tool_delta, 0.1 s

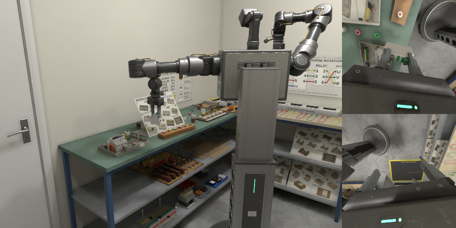R 727 105 1826, 0 100 0, 48 0 88, 110. L -104 442 1664, 0 100 0, 76 0 -65, 44. Base. Camera 635, 0 25 97, 100 1 0

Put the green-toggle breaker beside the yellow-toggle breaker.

R500500500 L443486499499500499490 B500500500
